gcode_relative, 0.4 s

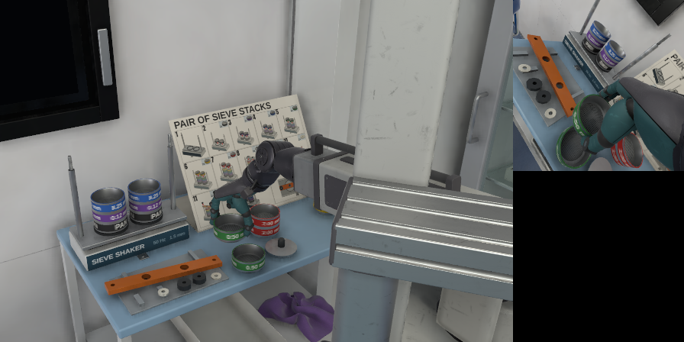R 382 533 108, 1 -1 -100, 29 96 0, 75, tips 14 2 122, 24 93 122, 6 90 123, -9 29 69, -17 31 59. Base. Camera -677 154 814, 86 26 -45, 30 -96 2

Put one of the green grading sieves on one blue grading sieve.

G91 G1 X-13.2 Y82.0 Z44.3 A0.3 B0.0 C-7.0 S59.4
M100 (thumb) 0.4 0.6 0.7
M100 (index) 0.4 1.4 0.6
M100 (middle) -0.1 0.8 0.2
M100 (ring) 0.1 0.0 -3.5
